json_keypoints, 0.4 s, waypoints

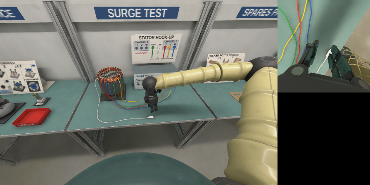R 551 -134 83, 5 -17 -98, -97 -26 -1, 40. Camera 133 -6 628, 73 -4 -68, -6 -100 0
{"arm": {"points": [544.9, -112.7, 200.6, 580.0, -125.8, 82.7, 522.1, -141.3, 82.4]}}

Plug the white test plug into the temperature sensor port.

{"arm": {"points": [509.5, -81.3, 169.8, 540.6, -101.6, 51.8, 480.6, -103.0, 51.5]}}
